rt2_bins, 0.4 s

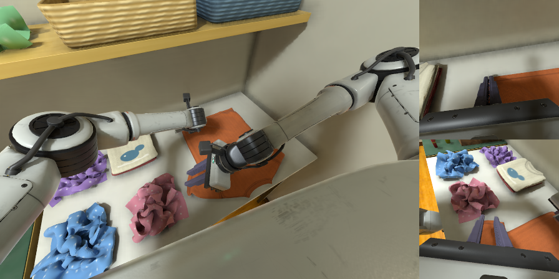R 336 -28 863, 26 56 -79, 91 -42 0, 28. L 633 -71 812, 67 9 -74, 14 -99 0, 3. Base. Head -20 52. Camera 140 -25 1311, 58 -21 -79, -34 -94 0

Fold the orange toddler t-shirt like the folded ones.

0 127 133 127 129 127 130 200 128 128 128 128 128 128 254 128 128 128 128 128
